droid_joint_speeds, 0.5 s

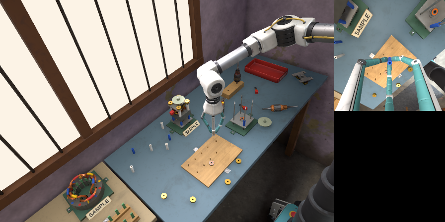R joints 80 8 -103 72 -96 73 55, 511 101 116, 1 0 -100, -98 -20 -1, 9, tips 0 -10 200, 11 6 201, -9 5 200. Torso joints 498. Base. Camera 5 688 1004, 61 -42 -68, -67 -73 -15

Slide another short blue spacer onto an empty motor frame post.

[0.22, 0.55, 0.00, 0.42, 0.11, 0.07, -0.18, 1.00, 0.000, 0.000, 0.000, 0.000, 0.000, 0.000, 0.000, 0.000, 0.000, -0.001, 0.000, 0.000, 0.000]
